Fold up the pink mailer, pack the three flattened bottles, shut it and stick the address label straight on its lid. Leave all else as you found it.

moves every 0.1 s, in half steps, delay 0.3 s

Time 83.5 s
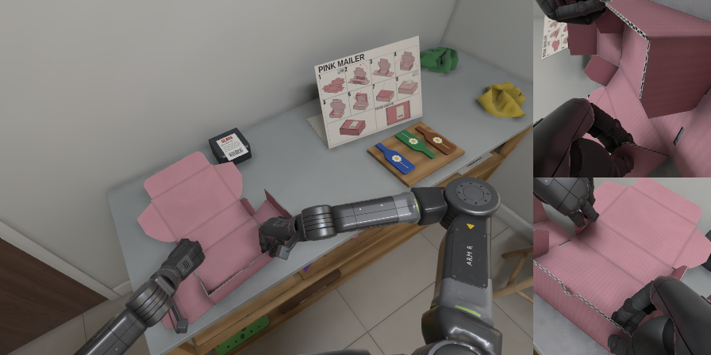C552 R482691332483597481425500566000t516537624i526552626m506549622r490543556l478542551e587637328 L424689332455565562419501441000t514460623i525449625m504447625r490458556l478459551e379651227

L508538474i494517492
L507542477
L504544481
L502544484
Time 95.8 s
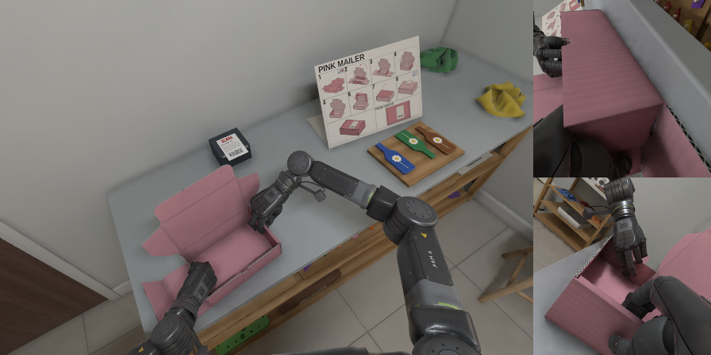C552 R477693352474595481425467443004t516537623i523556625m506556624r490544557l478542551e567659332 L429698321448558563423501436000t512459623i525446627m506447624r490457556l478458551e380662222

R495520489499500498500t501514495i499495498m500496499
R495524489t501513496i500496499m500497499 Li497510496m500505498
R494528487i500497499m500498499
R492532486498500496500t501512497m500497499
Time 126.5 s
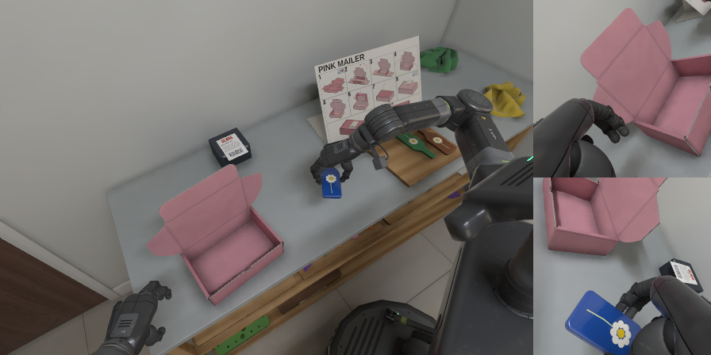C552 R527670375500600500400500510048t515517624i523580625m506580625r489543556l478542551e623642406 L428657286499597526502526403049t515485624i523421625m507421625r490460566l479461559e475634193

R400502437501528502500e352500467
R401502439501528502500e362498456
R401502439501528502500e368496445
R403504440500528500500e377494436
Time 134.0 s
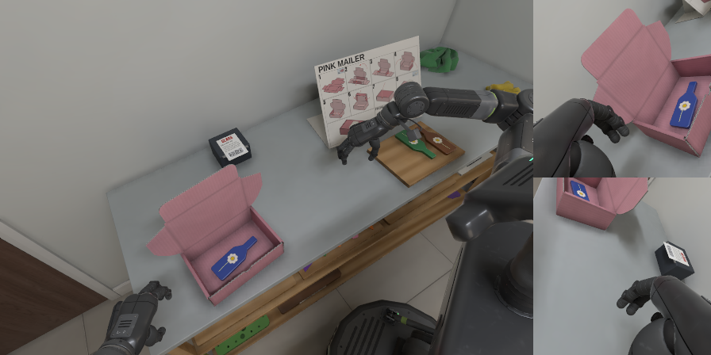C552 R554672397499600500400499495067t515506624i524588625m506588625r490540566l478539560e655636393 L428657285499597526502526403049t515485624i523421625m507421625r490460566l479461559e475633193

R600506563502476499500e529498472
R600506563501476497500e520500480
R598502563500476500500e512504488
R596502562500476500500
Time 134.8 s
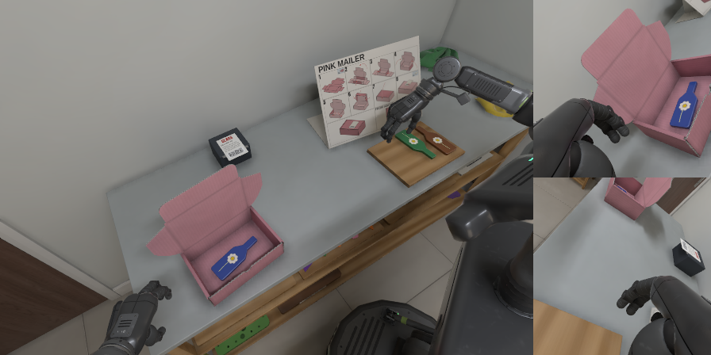C552 R593674423499600500407499464067t515506624i524588625m506588625r490540566l478539560e668637382 L428657285499597526502526403049t515485624i523421625m507421625r490460566l479461559e475634193

R550502533501488497500
R528500518
hold
hold
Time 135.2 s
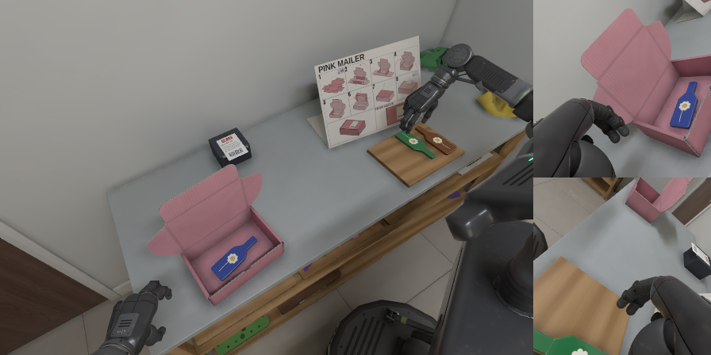C552 R610675434499600500413499451067t515506624i524588625m506588625r490540566l478539560e666637383 L428657286499597526502526403049t515485624i523421625m507421625r490460566l479461559e475634193

hold
hold
R499514498500498500500
R500534500
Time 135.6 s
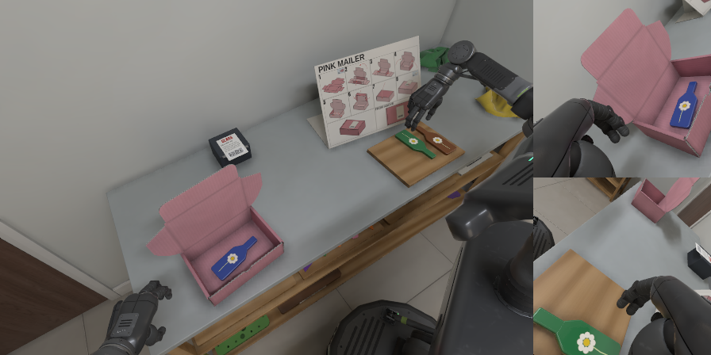C552 R613676436500600500414500449067t515506624i524588625m506588625r490540566l478539560e665636384 L428657286499597526502526403049t515485624i523421625m507421625r490460566l479461559e475634193

R502556499500498500500
R502568499
R501570497
R501564497
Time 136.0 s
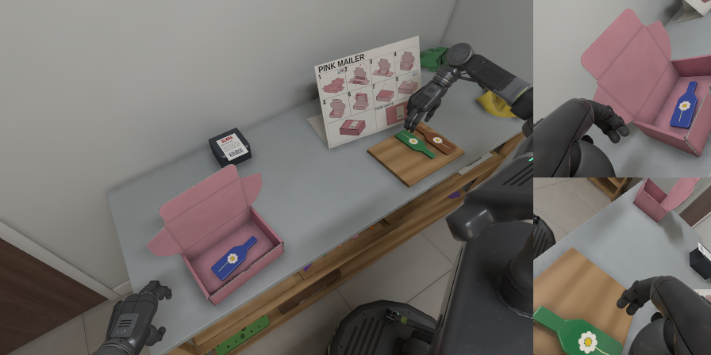C552 R613679436500600500415500448067t515506624i524588625m506588625r490540566l478539560e665636385 L428657286499597526502526403049t515485624i523421625m507421625r490460566l479461559e475634193

R501552497
R501540497
R499520498
hold
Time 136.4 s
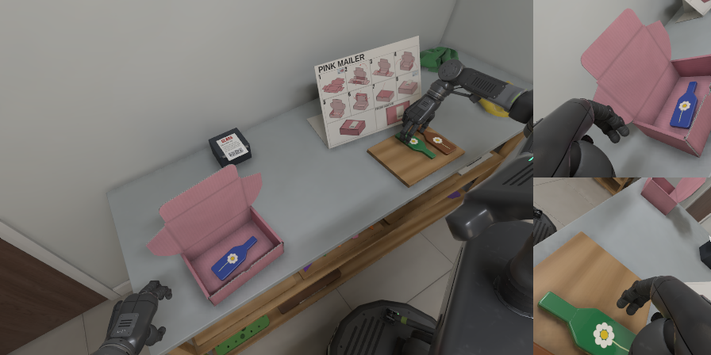C552 R613692436500600500415500448067t515506624i524588625m506588625r490540566l478539560e665636385 L428657286499597526502526403049t515485624i523421625m507421625r490460566l479461559e475634193

R502502499500498500500t500503500i500497500m500497500
Rt500505500i500494500m500495500
hold
Rt500505500i500494500m500495500
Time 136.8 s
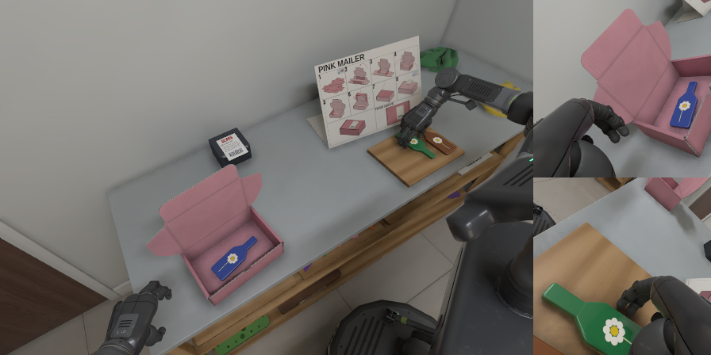C552 R613697436500600500415500448067t515506624i524588625m506587625r490540566l478539560e665636385 L428657285499597526502526403049t515485624i523421625m507421625r490460566l479461559e475634193

Rt500505500i500495500m500495500
Rt500505500i500495500
Rt500506500i499500500m500495500
Rm500496500
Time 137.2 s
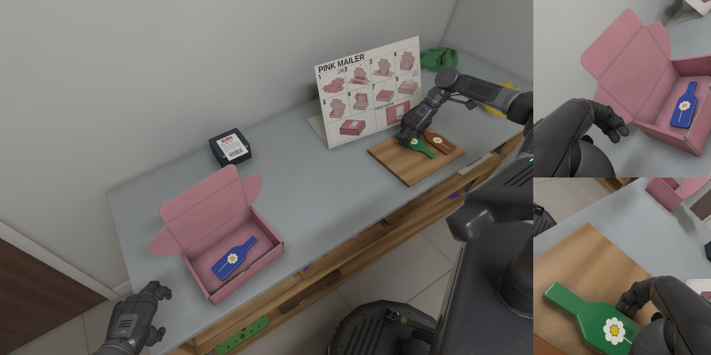C552 R613697436500600500415500447061t515507624i524582625m506584625r490540566l478539560e665637385 L428657285499597526502526403049t515485624i523421625m507421625r490460566l479461559e475634193

Rt500506500m500496500
Rt500506500m500501500
hold
Rt500506500
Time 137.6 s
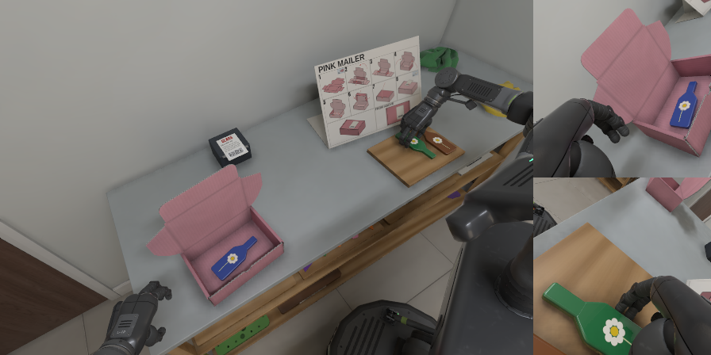C552 R613697436500600500415500447055t515509624i523580625m506579625r490540566l478539560e665637385 L428657285499597526502526403049t515485624i523421625m507421625r490460566l479461559e475634193

hold
hold
Rt500506500
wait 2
Rt501510499i500495500m500496500r500500499l501500499
Rt501521497i500490499m500491498r500500497l501500497
Rt502530494i499485498m500486497
Rr500500497
Rt502530493i499485498m500486497r500500497l501500497
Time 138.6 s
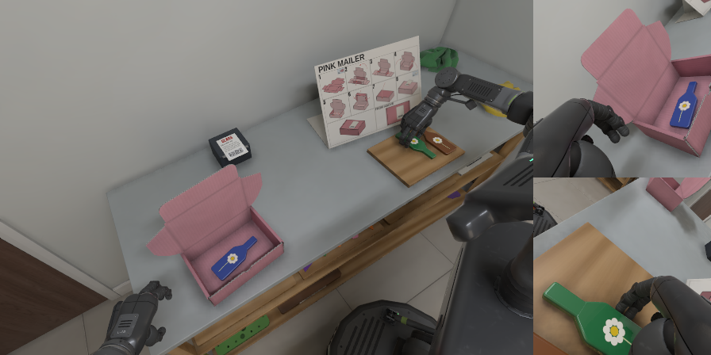C552 R613697436500600500415500447051t515514624i523580625m506579625r490540565l479539559e665636385 L428657285499597526502526403049t515485624i523421625m507421625r490460566l479461559e475634193

hold
Rr500500497
Rt502530493r500501497l500500498
hold
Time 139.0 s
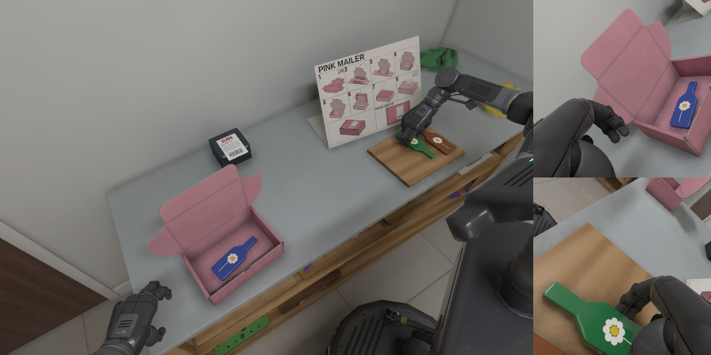C552 R613697436500600500415500447048t515515624i524578625m507578625r490540561l479539555e665636385 L428657285499597526502526403049t515485624i523421625m507421625r490460566l479461559e475634193

hold
Rr500501498l500501498
R502500499
R502478499
R499448498m499486496r500501499l500501499e505504496
R497410497e509504490
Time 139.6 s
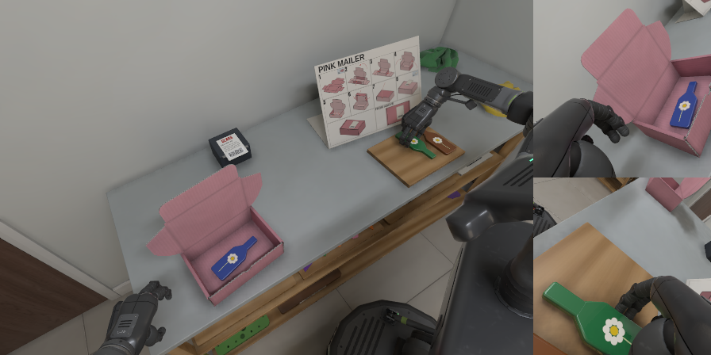C552 R613697436500600500415500447048t515515624i524578625m507578625r490541558l479539553e665636385 L428657285499597526502526403049t515485624i523421625m507421625r490460566l479461559e475634193

R492390492500502500500e503502497
R472390477500508500500e505498496
R448412462500514500500e508500492
R424440446500518500500
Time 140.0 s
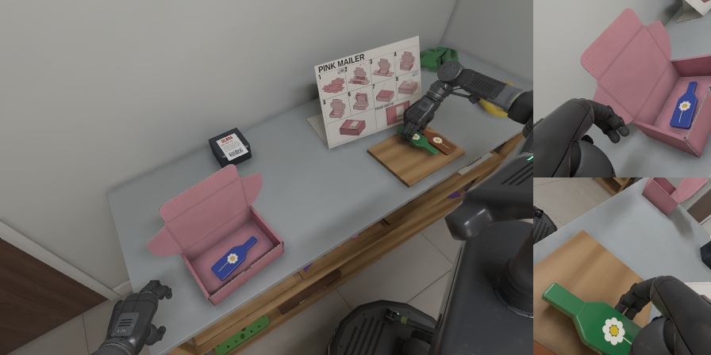C552 R613689436500600500415500447048t515515624i524578625m506578625r490542556l478541551e665637385 L428657286499597526502526403049t515485624i523421625m507421625r490460566l479461559e475634193

R411468439500522500500
R404486433500524500500
R403494434500526500500
R403496434500524500500
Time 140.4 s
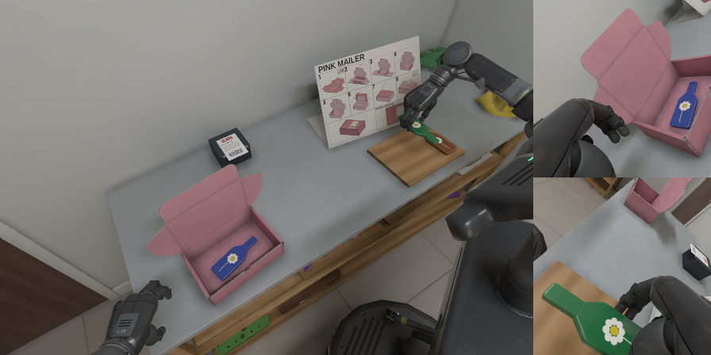C552 R604672430500600500411500454048t515515624i524578625m506578625r490542556l478541551e667637383 L428657286499597526502526403049t515485624i523421625m507421625r490460566l479461559e475634193

R403498434499524503500
R402498432499524503500
R402498432499526503500
R400496433501526502500
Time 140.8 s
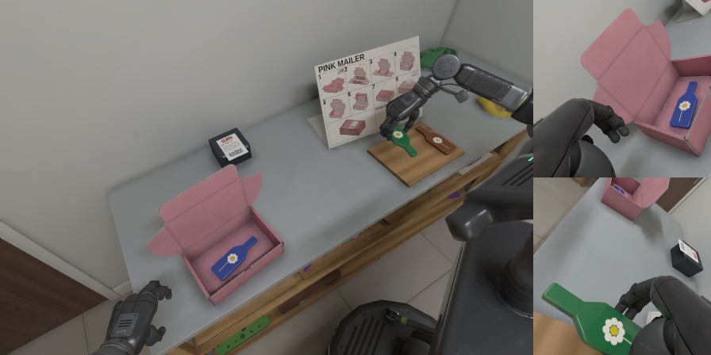C552 R585670418501600500405501469048t515515624i524578625m506578625r490542556l478541551e667636383 L428657286499597526502526403049t515485624i523421625m507421625r490460566l479461559e475634193

R403496434501524502500
R403496434500524500500
R403498434498524501500
R403496434501526502500
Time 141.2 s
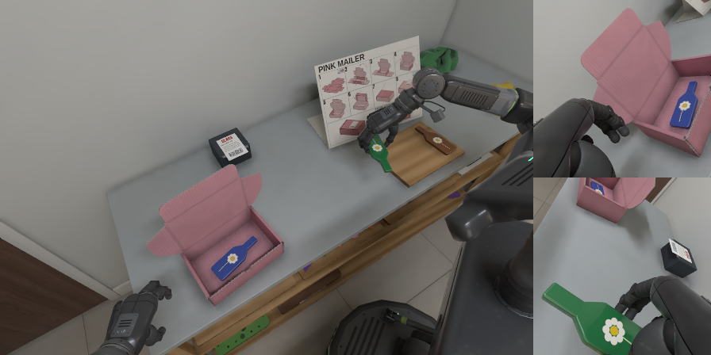C552 R566671405500600500401500486048t515515624i524578625m506578625r490542556l478541551e662635388 L428657286499597526502526403049t515485624i523421625m507421625r490460566l479461559e475634193

R404498433501526502500e398504552
R404496433501526502500e385498547
R403496434500526500500e370494543
R404496433498524501500
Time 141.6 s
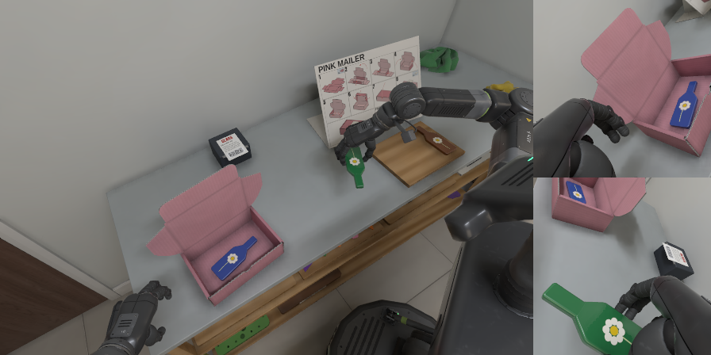C552 R546671392501600500400501502048t515515624i524578625m506578625r490542556l478541551e647637398 L428657286499597526502526403049t515485624i523421625m507421625r490460566l479461559e475634193

R403496434498524501500
R403496434501526502500 L502496499
R404498433501526502500
R405500435501526502500e354490482
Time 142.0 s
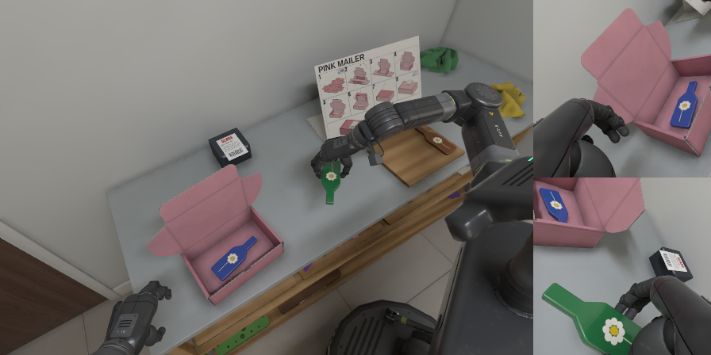C552 R525671378501600500402501521048t515515624i524578625m506578625r490542556l478541551e615636407 L428657285499597526502526403049t515485624i523421625m507421625r490460566l479461559e475634193

R403500434500524500500e358490471
R403502436500524500500e363488458
R405504435501524502500e369496447
R405506435501526502500e376494437
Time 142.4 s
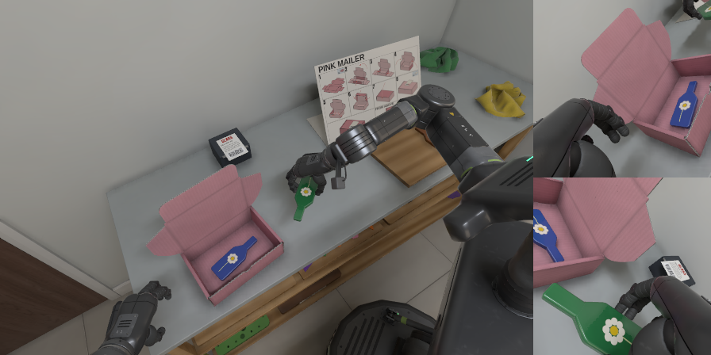C552 R508671367500600500406500535048t515515624i524578625m506578625r490542556l478541551e593635406 L428657285499597526502526403049t515485624i523421625m507421625r490460566l479461559e475634192

R405508435501524502500e382496428
R406506437501524502500e392496421
R406506437501524502500e400500413
R412508441500524500500e413500412
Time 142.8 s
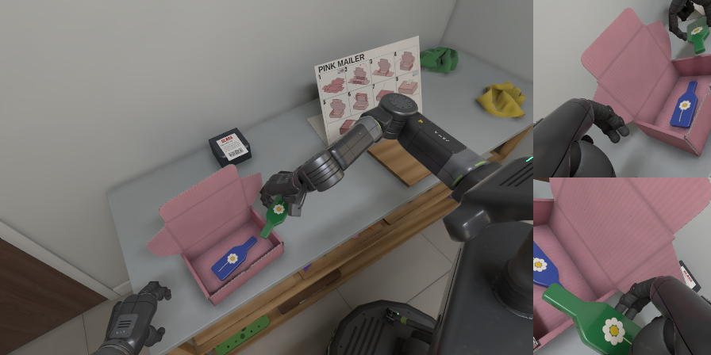C552 R488672354500600500414500551048t515515624i524578625m506578625r490542556l478541551e567634396 L428657285499597526502526403049t515485624i523421625m507421625r490460566l479461559e475634192

R419506446498522501500e423500412
R435504457499518503500e442500423
R453502468501512502500
R476500485501506502500
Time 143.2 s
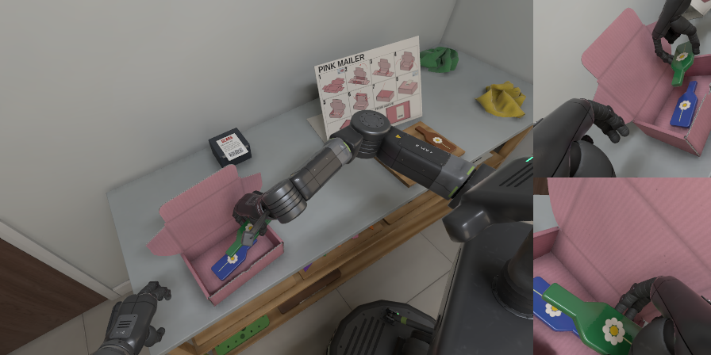C552 R469674342501600500423500564048t515515624i524578625m506578625r490542556l478541551e547633380 L428657285499597526503526403049t515485624i523421625m507421625r490460566l479461559e475633192

hold
R501496502
hold
hold
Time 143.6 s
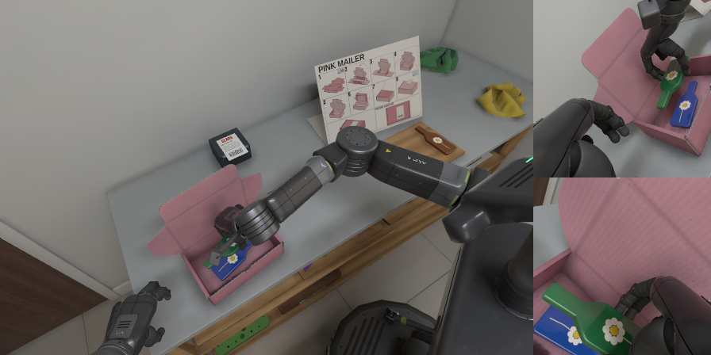C552 R459676334501600500430500571048t515515624i524578625m506578625r490542556l478541551e538633367 L428657285499597526502526403049t515485624i523421625m507421625r490460566l479461559e475633192

hold
hold
R505496502
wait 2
R503496501
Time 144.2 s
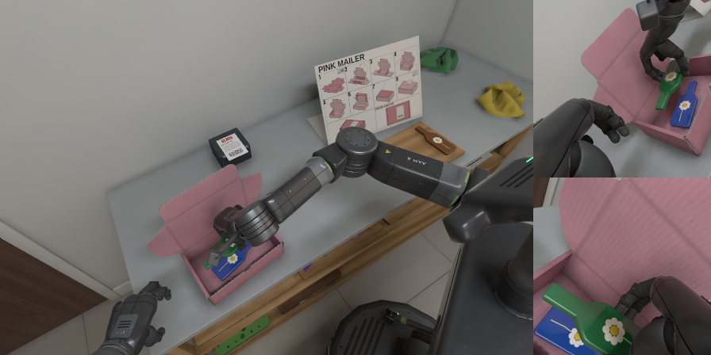C552 R459676334500600500430500571048t515515624i524578625m506578625r490542556l478541551e538633367 L428657285499597526502526403049t515485624i523421625m507421625r490460566l479461559e475633192

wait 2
R503512501
R503532501
R504554500
R503562501
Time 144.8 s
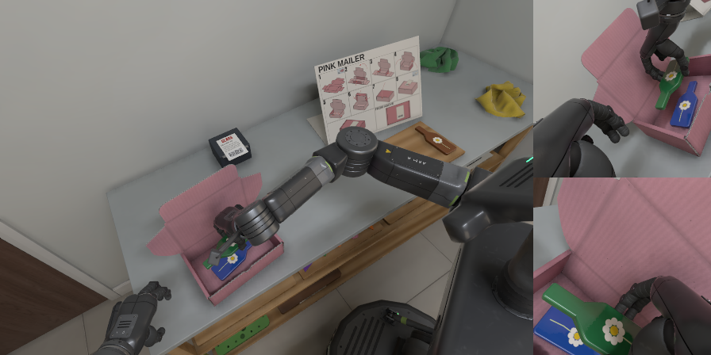C552 R459676335500600500430500571048t515515624i524578625m506578625r490542556l478541551e538633368 L428657285499597526502526403049t515485624i523421625m507421625r490460566l479461559e475633192

R504564500
R502560499e498530496
R504548498e498522496
R502536499e498518496
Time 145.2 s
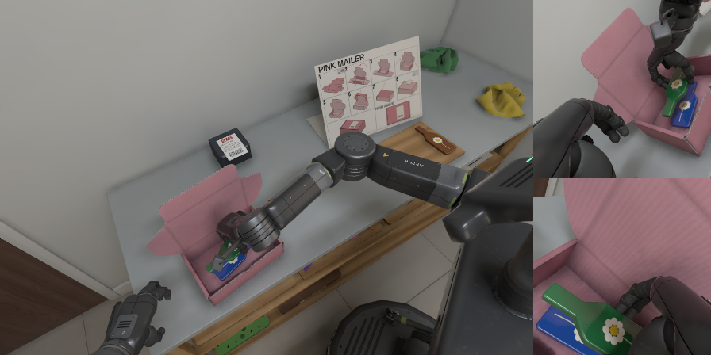C552 R459687335500600500430500571048t515515624i524578625m506578625r490542556l478541551e538641368 L428657285499597526503526403049t515485624i523421625m507421625r490460566l479461559e475633192

R503522501e500514496
R503512501t502523496i499489499m500489498l500501500e498508496
R503504501t501508499i499496499m500496499l500501500
Rt500499500i500501500m500501500l500499500
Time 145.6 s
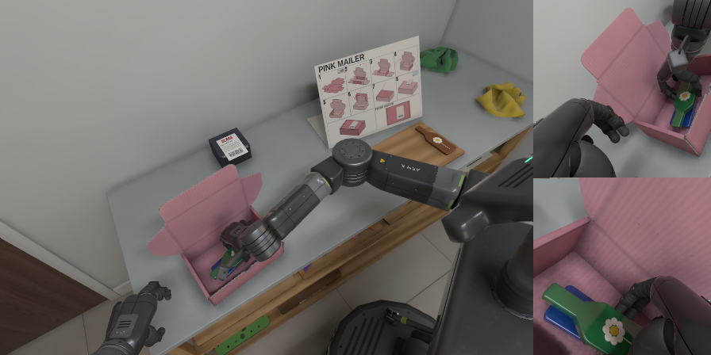C552 R459696335500600500430500571048t515515624i524578625m506578625r490542556l478541551e538644368 L428657285499597526503526403049t515485624i523421625m507421625r490460566l479461559e475634192

Rt500499500i500501500m500501500l500499500
Rt500499500i500502500m500502500
Rt500498500i500502500m500502500
Rt500494500i500506500m500506500r500499501l501500501
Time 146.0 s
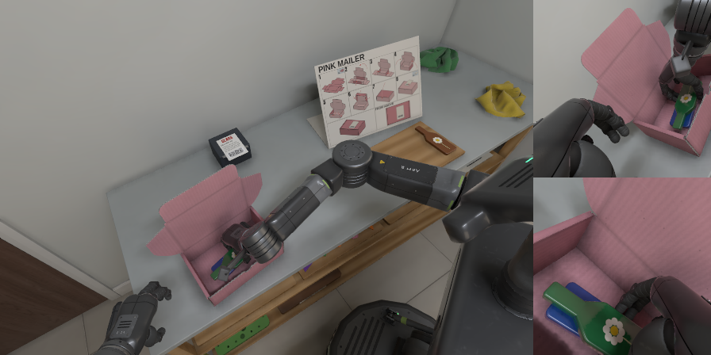C552 R459698335500600500429500571053t515512624i524581625m506580625r490542556l478541551e538645368 L428657285499597526502526403049t515485624i523421625m507421625r490460566l479461559e475634192

Rt500493500i500506500m500506500r500499504l501498503
Rt500496500i500504500l501499505
Rr500499507
Rl500500502
Rt500501500r500499505l500500502
hold
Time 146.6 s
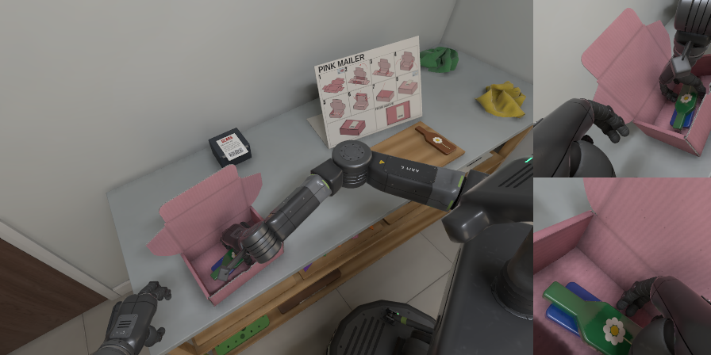C552 R459698335500600500430500571065t515506624i524586625m506586625r490541559l479539554e538645368 L428657285499597526502526403049t515485624i523421625m507421625r490460566l479461559e475634192

Rl500500502
Rl500500502
hold
R502494499
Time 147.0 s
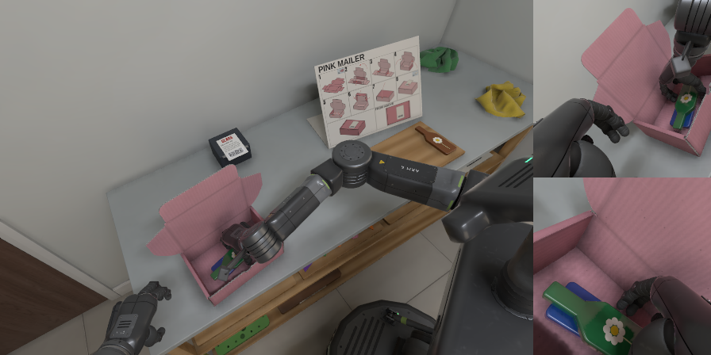C552 R459698335500600500430500571064t515507624i524586625m506586625r490540566l478539558e538645368 L428657285499597526502526403049t515485624i523421625m507421625r490460566l479461559e475634192

R502470499l501500501
R503440501
R504408500
R509390505t500499500i500501500m500501500e502442504
R528388514500494500500e513440520
R552404527500488500500e534450546
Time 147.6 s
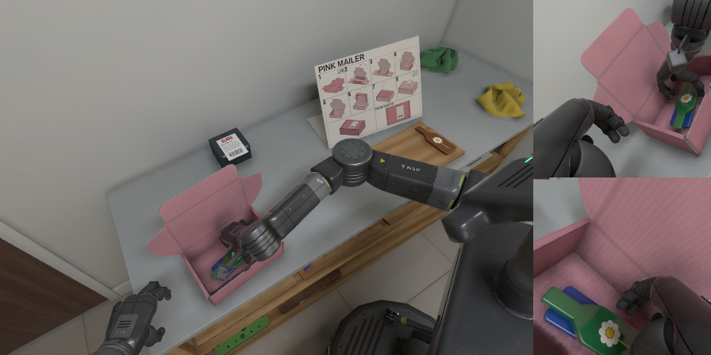C552 R459693335500600500430500571064t515507624i524586625m506586625r490540566l479539559e538642368 L428657285499597526502526403049t515485624i523421625m507421625r490460566l479461559e475634192

R581440545500484500500t500499500i500501500e557474573
R597470555500480500500e577494588
R608490561499478498500e592506595
R610498560499476498500e600510587
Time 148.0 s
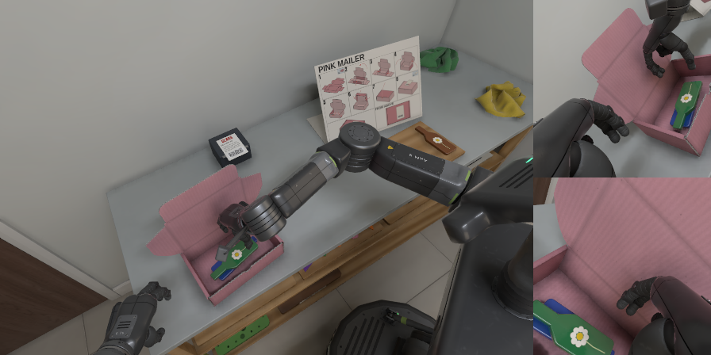C552 R463673337500600500427500568065t515507624i524587625m506587625r490540566l479539560e542632373 L428657285499597526502526403049t515485624i523421625m507421625r490460566l479461559e475633192

R610500560499476498500e608512581
R610500560499476498500e618512572
R610502560499478498500e625514565
R610500560500478500500e633512552
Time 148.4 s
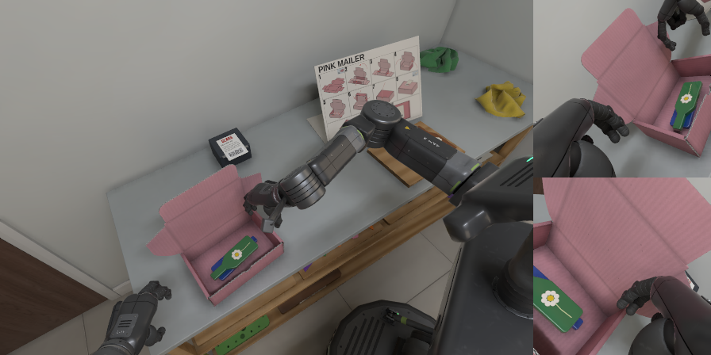C552 R483669348500600500418499557066t515506624i524588625m506587625r490540566l479539560e559631390 L428657285499597526502526403049t515485624i523421625m507421625r490460566l479461559e475633192

R610502560499478498500e645514545
R608500561499476498500e652514531
R607504559499476498500e656512516
R607504559500478500500
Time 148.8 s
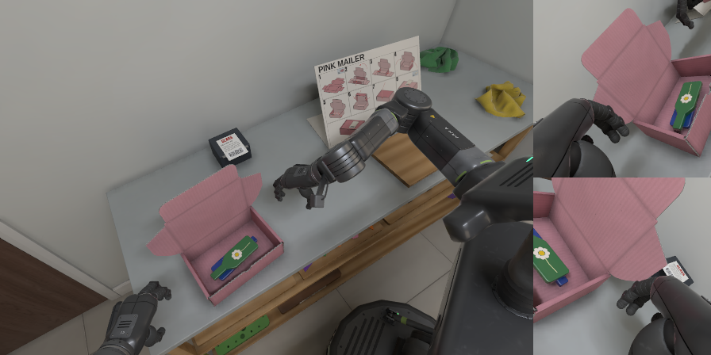C552 R506669361499600501409499542066t515506624i524588625m506587625r490540566l479539560e590634406 L428657285499597526502526403049t515485624i523421625m507421625r490460566l479461559e475634192

R607504559500478500500
R607504559499478498500
R607504559499476498500
R607504559500476500500
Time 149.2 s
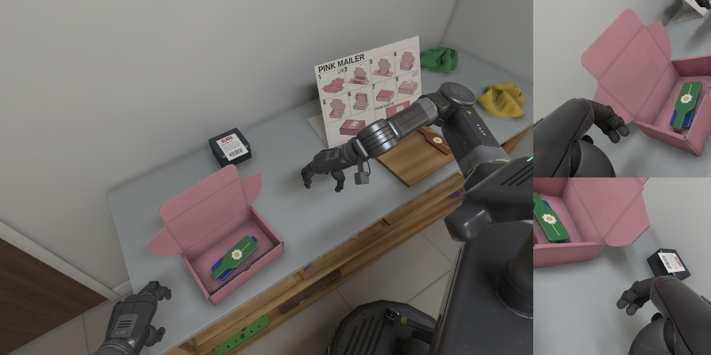C552 R527670373499600500404499528066t515506624i524588625m506587625r490540566l479539560e622636406 L428657285499597526502526403049t515485624i523421625m507421625r490460566l479461559e475633192

R607502559500478500500
R607502559500478500500
R608504561499476498500e602500424
R607504559499476498500
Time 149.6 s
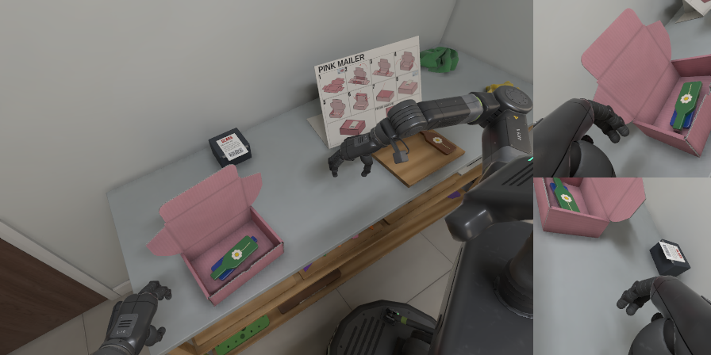C552 R546671383500600500401500514066t515506624i524588625m506587625r490540566l479539560e645636399 L428657285499597526502526403049t515485624i523421625m507421625r490460566l479461559e475633193

R607504559500476500500
R607504559500476500500
R607504559500476500500
R607504559502476499500e530510460
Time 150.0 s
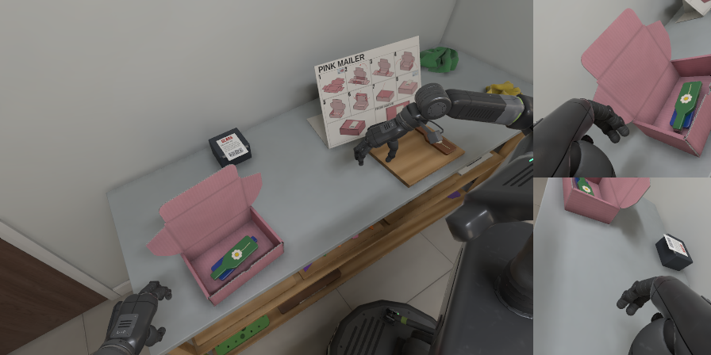C552 R567672395500600500400500499066t515506624i524588625m506587625r490540566l479539560e666636384 L428657285499597526503526403049t515485624i523421625m507421625r490460566l479461559e475634193

R607504558502476499500e520512471
R607504558501476497500e513512481
R607504558501478497500
R606504560501478497500
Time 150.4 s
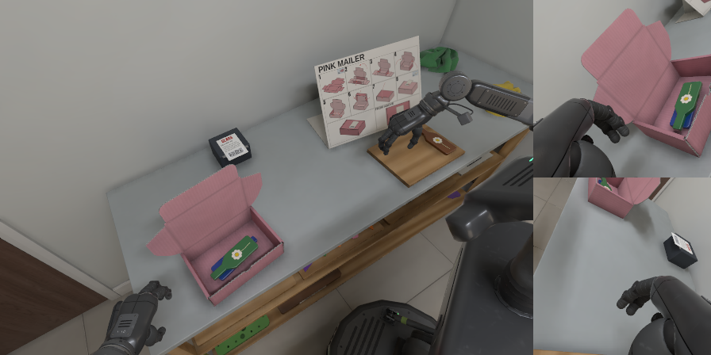C552 R588673407499600500401499483066t515506624i524588625m506587625r490540566l479539560e675636373 L428657285499597526502526403049t515485624i523421625m507421625r490460566l479461559e475634193

R606504560499476498500
R605504558499476498500
R599504555501478497500
R591502551501480497500
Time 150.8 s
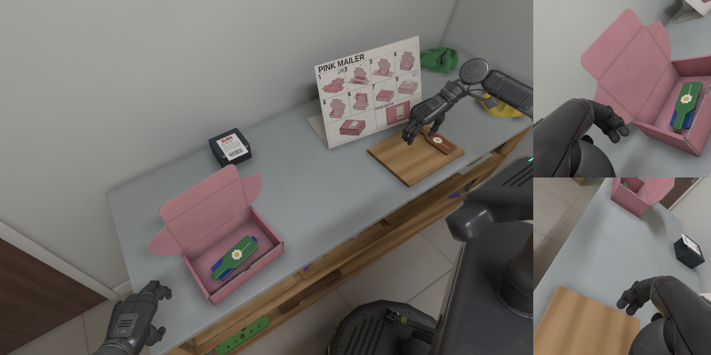C552 R609674418499600500405499469066t515506624i524588625m506587625r490540566l479539560e677638370 L428657285499597526502526403049t515485624i523421625m507421625r490460566l479461559e475634193

R573502542501482497500
R553500531501486497500
R529500516
R511498506
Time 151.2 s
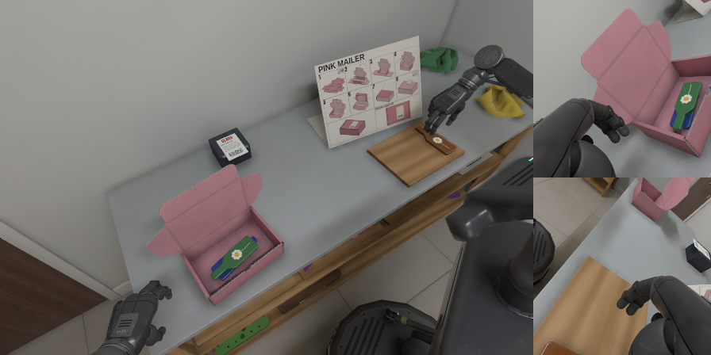C552 R629675429499600500411499455066t515506624i524588625m506587625r490540566l479539560e675637373 L428657286499597526502526403049t515485624i523421625m507421625r490460566l479461559e475634193

hold
hold
hold
hold
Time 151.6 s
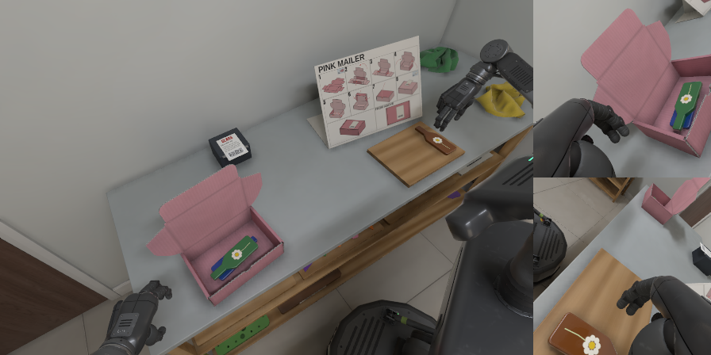C552 R636676434499600500414499450066t515506624i524588625m506587625r490540566l479539560e673637376 L428657286499597526502526403049t515485624i523421625m507421625r490460566l479461559e475634193

R497498499
hold
hold
hold
R499516498
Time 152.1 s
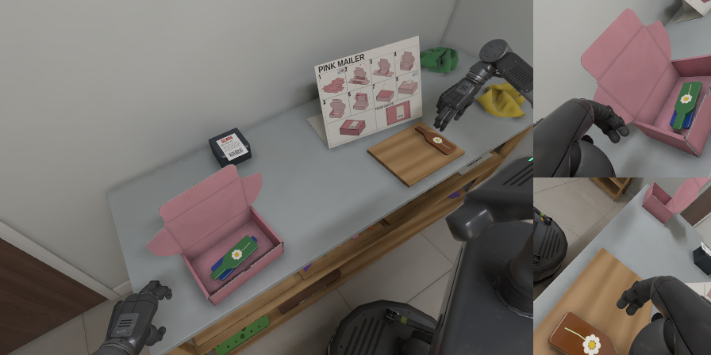C552 R636676434500600500414500450066t515506624i524588625m506587625r490540566l479539560e673637377 L428657286499597526502526403049t515485624i523421625m507421625r490460566l479461559e475634193

R499536498
R499556498
R501566497e503514497
R501568497
R501564497
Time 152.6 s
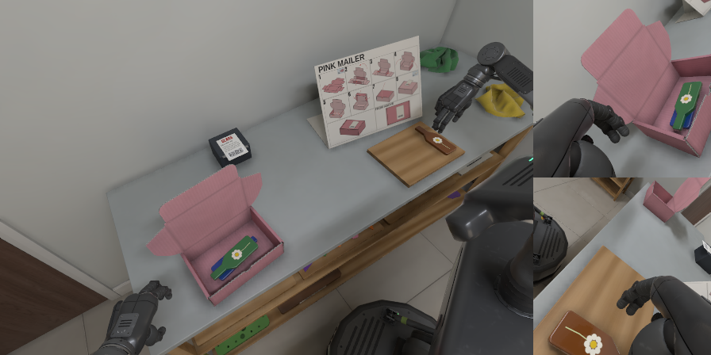C552 R635679434500600500414500450066t515506624i524588625m506587625r490540566l479539560e673637376 L428657286499597526502526403049t515485624i523421625m507421625r490460566l479461559e475634193

R499552498
R499538498
R500518500
hold
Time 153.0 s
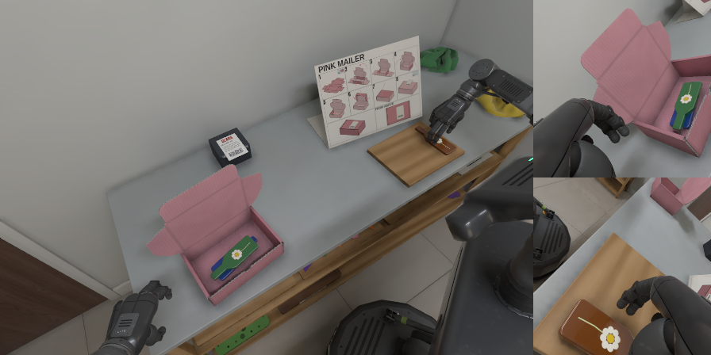C552 R636694434500600500414500450066t515506624i524588625m506587625r490540566l479539560e673639376 L428657286499597526502526403049t515485624i523421625m507421625r490460566l479461559e475634193

R502502499
Rt500503500i500497500m500497501
Rt500505500i500495500m500495501
hold
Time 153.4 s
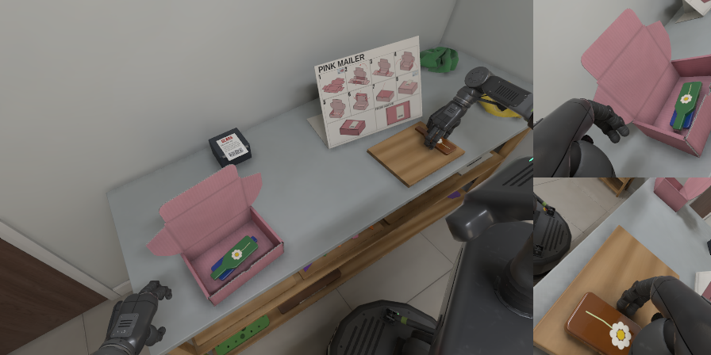C552 R635697434500600500414500450066t515506624i524588625m506587625r490540566l479539560e673640377 L428657285499597526502526403049t515485624i523421625m507421625r490460566l479461559e475634193

R502502499t500505500i500495500m500495500
Rt500505500i500495500m500495500
Ri500495500m500495500
Rt500505500i500495500m500495500
Ri500499500m500495500
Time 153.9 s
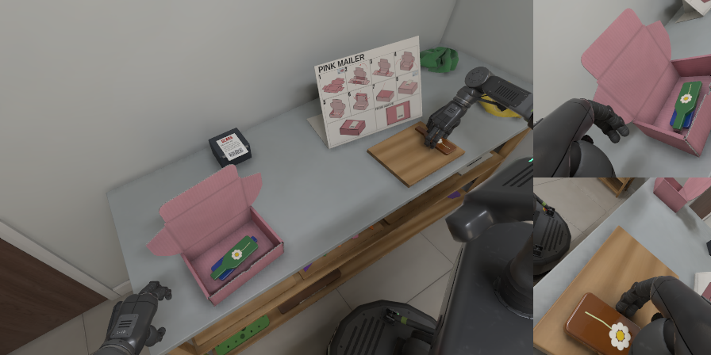C552 R635697434499600500414499449058t515510624i524582625m507585625r490540566l479539560e673640376 L428657285499597526502526403049t515485624i523421625m507421625r490460566l479461559e475634193

Rt500505500m500495500
Rt500499500m500495500
Rt500501500m500499500
Rt501512499i499494499m500495499r500500499l500500499
